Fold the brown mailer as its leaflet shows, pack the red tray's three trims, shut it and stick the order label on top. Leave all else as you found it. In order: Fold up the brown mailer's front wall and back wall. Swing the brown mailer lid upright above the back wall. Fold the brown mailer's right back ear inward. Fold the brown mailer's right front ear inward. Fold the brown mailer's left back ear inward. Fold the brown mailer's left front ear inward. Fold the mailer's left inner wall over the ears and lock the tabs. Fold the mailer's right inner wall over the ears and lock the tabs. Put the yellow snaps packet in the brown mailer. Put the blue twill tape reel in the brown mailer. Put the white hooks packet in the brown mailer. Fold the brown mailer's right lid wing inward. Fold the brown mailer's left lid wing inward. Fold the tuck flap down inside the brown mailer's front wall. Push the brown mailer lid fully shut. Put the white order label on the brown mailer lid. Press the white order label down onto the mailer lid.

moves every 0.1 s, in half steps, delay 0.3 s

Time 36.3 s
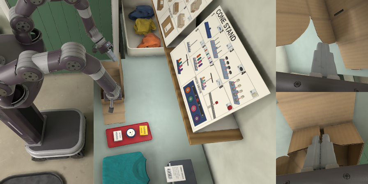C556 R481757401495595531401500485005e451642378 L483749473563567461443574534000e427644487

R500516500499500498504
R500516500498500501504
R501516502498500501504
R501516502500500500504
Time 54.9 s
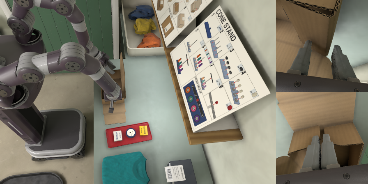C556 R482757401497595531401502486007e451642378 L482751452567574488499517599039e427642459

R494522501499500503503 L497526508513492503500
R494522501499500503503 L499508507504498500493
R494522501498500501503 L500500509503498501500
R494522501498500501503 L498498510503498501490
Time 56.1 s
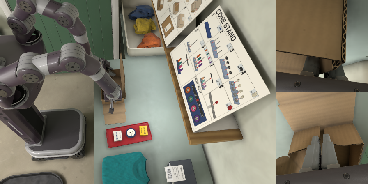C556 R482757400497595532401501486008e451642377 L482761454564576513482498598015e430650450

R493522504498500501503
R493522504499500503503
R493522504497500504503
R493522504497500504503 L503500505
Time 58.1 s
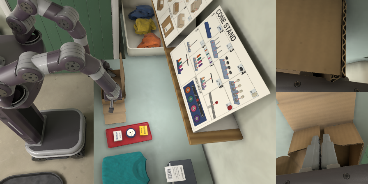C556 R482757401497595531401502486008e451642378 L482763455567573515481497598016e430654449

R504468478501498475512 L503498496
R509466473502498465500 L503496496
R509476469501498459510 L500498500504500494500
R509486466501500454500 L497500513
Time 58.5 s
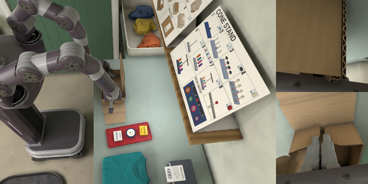C556 R482756400501595531401506485009e450640377 L482764455566573515481497598016e430653449

R513492464500502453518 L496502527
R515506463493506452500 L497502524
R517524460485512454518 L497502511501500497507
R520536456480518456500
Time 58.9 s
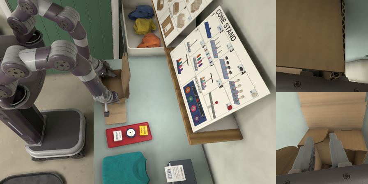C556 R486751393529589535408536486030e442635372 L482763455568572516480496598015e430653448

R520542456477522460500
R510536468482518473500 L499504503
R501524484492508488500
R498518496
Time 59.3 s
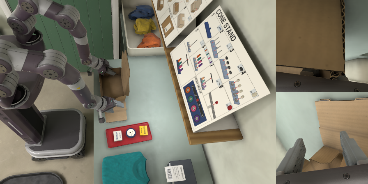C556 R491755384561575524425565488066e432646370 L481762458568571517480496598015e430653451

R496516502
R496514502
hold
Re479514504
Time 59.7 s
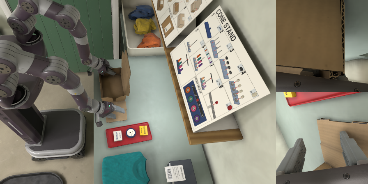C556 R493760380572568513433573488065e432654371 L482763458567572516480496598015e430653451

Re479514504
hold
hold
L498508501
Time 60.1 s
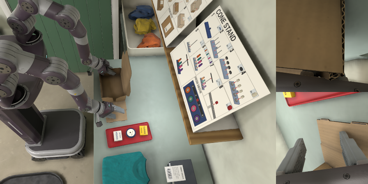C556 R493761380572568513433573488064e431655371 L482763458568572517480496598015e430653451

L498514501
L498520501
L498524501
L499526503
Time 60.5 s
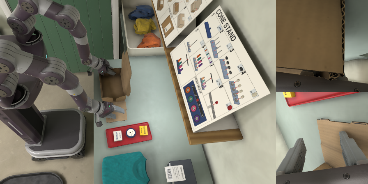C556 R493761380572568513433573488064e430656371 L482763458568572517480496598015e430653451

L499526503
hold
hold
L501524502
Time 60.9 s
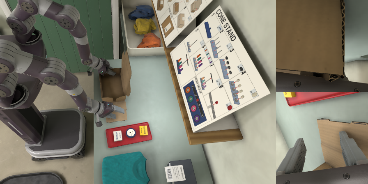C556 R493761380573568513434574488064e430656371 L481763458566573516480497598015e430654451

hold
hold
R499510503499500503500 L501526502
L501528502
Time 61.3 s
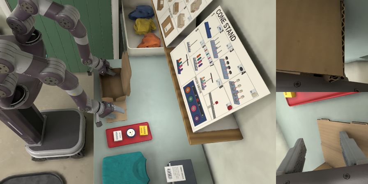C556 R493761380573567513434574488064e430656371 L481764458566573516480497598015e431654451

hold
hold
hold
hold
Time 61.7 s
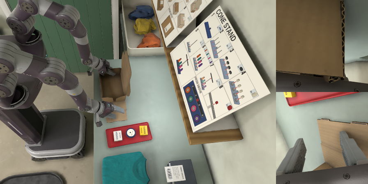C556 R493761380573567513434574488064e430656371 L481764458566574516480497598015e431654451

L501518502
L501508502
L501500502
L501494502
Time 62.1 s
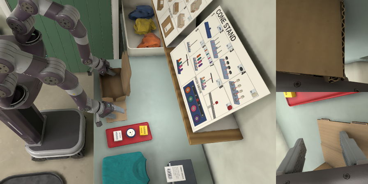C556 R493761380573568513434574488064e430656371 L481764458566574516480497598015e431654451

hold
L500498500
hold
R496510502
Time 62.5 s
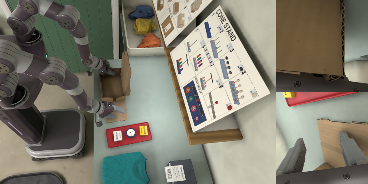C556 R493761380572568512433573488064e430656371 L481763458567573516480497598016e430653451

R496504502501500502497
R494478510505496511500
R489448522511490521497
R487444531514486531500
R489458535516482539497
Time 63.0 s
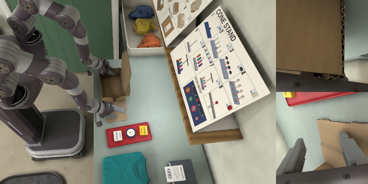C556 R493761380572568513433573488064e430655371 L481763458568572516480496598015e430653451

R490472537516484544500
R487480540512486545497
R484490544508490546500
R482500548503496546497
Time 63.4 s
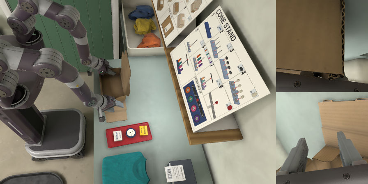C556 R490751386553581526419558487056e431641370 L481763458568571516480497598015e430653451

R481506550499498546500
R480508553498498548497
R482514539495500539500
R490522516496500518497
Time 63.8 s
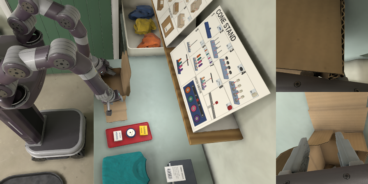C556 R487748396521592534405528483050e445632373 L481763458568572516480496598015e430653451

R496524505
R496522502502500499497
R498518501
R497520499498500501497
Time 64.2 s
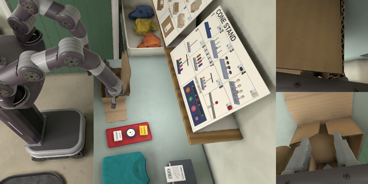C556 R484751403496595530402501482044e449638379 L481763458568572516480496598015e430653451

R498522501499500503500 L501504502
R498524501499500503497 L501510502
R498524501 L501518502
R498522501499502503497 L501524502
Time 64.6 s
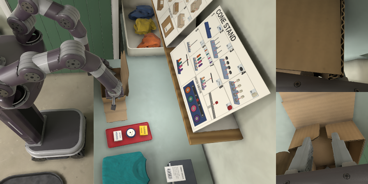C556 R484754404496595531402502482036e450641380 L481763458568572516480496598015e430653451

L501528502
R498520501497500504497 L501528502
L501528502
R494520501498500505497 L502530504
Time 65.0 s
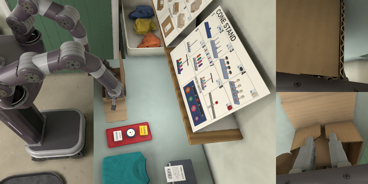C556 R484755404496595531402502482028e451642380 L481763458567572516480497598016e430654451

hold
R494520501498500505497
hold
R493520499498500505497
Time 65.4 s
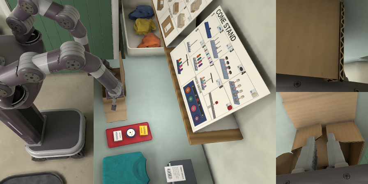C556 R484755404497595531402502482023e451642380 L481764458566573515480497598015e431654451

hold
R491520500496500506497
hold
hold
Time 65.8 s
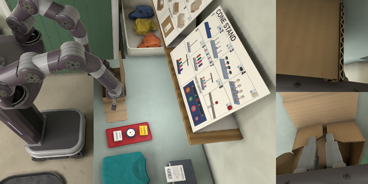C556 R485755404497595531402503482019e451642380 L481764458566574516480497598015e431654451

R492514497500500504500 L504526503
R497490486501500493500 L504520503
R504466473501500479508 L504512503
R511464465501500468500 L504504503
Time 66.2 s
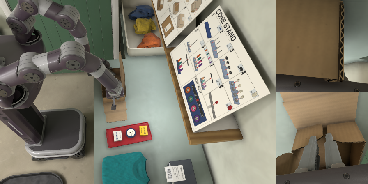C556 R485756404497595531402503482016e451642380 L481764458566574516480497598015e431654451

R509480461503500462506 L504498503
R509494460501500459500 L503496501
R509498457501500454500
R515504454496504453517 L501500502
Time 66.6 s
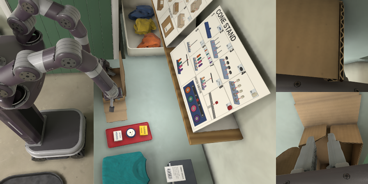C556 R486751399512594533403518483024e447635376 L481764458566574516480497598015e430654451

R518522452490512454500
R519536454483518455519
R522542455478522457500
R517540462479520468500
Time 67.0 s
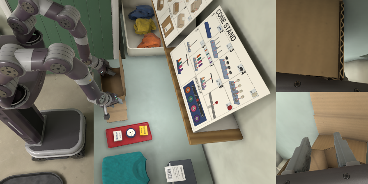C556 R490750390543584534415550485047e440637369 L481763458568572516480497598015e430654451

R505528479487512484500
R498518496
R496516502
R496514502
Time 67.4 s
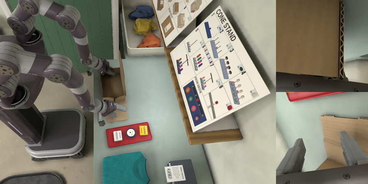C556 R495758380570570516432572487066e437651370 L481763458567572516480496598015e430654451

hold
hold
R503500487 L500504500501500497504
R506492472 L500506500
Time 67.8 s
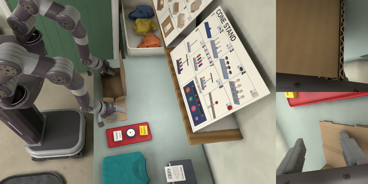C556 R495761379572568513433573487065e437654371 L481763458568572516480497598015e430654451

R511494452
R511500443
R506506463
R501510488 L499506503503500496500
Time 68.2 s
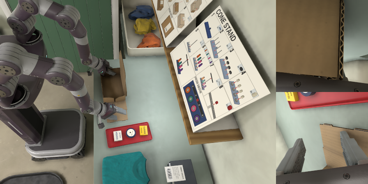C556 R495760376572569513433573487066e437653368 L481763458567572516480497598014e430654451

R496506506
R497502513
R497502517 L501506502503500496504
R498502519
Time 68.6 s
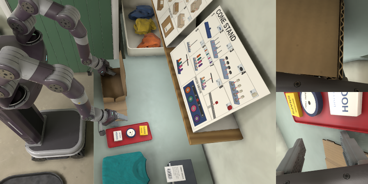C556 R497761368572568514433573487066e438654362 L481763458568572516480497598014e430654451

R498492514502498499500
R498482510504496500500
R497474511507494501500
R495470516510492502500
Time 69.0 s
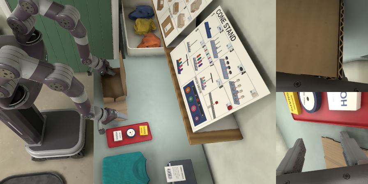C556 R497761370572569513433573487066e438654364 L481763458567572515480497598014e430654451

R495466521512492501500
R494464528512490501500
R493466535513488503500
R491472540513488503500
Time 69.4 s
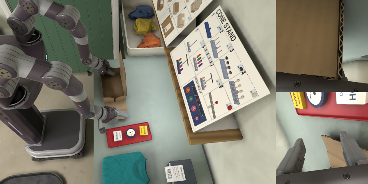C556 R497756372571568519433573487066e437650362 L481763458568572515481497598014e430654451

R490478546513488503500
R491486540513490503500
R498496501513488503500
R504506460513488503500
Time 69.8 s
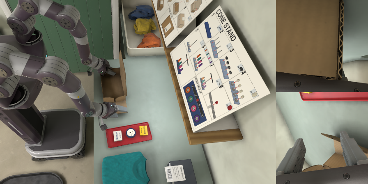C556 R496748377568567529433573487065e436643362 L481763458568572515481497598014e430654451

R507524443512490501500
R508542449512494501500
R505548466519508506500
R501546479526522511500
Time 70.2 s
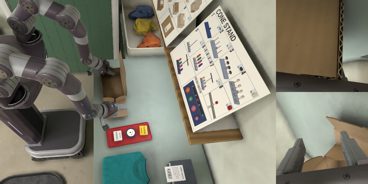C556 R496747377564566541433573488066e437643357 L481763458568572515481497598014e430654451

R500528491517518507500
R499508498
hold
hold
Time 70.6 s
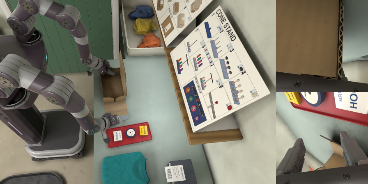C556 R497757369563562547429570502066e441655348 L481763458567572515481497598014e430654451

hold
hold
L501506502
R501496502
hold
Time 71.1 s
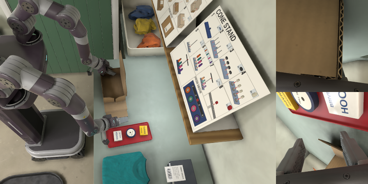C556 R497758369564562546429570505066e441656347 L481763458567572515481497598014e430654451

R498498501
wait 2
R498492535501496506500
R494482566505496513500
R491476556513508520500
